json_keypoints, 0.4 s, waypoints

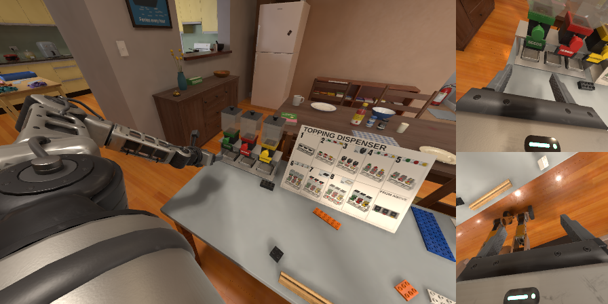R 272 -260 260, 0 0 -100, 0 -100 0, 110. L 434 494 144, 83 20 -53, 24 -97 0, 77. Base. Head 45 38. Camera 101 61 580, 56 56 -61, 71 -71 0
{"right": {"points": [271.6, -259.6, 380.2, 271.6, -194.6, 260.3, 271.6, -324.6, 260.2]}, "left": {"points": [335.3, 469.3, 207.1, 446.1, 446.7, 144.1, 422.7, 540.8, 143.9]}, "base": [0.0, 0.0, 0.000], "head": [0.786, 0.662]}

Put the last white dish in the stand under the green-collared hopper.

{"done": true}
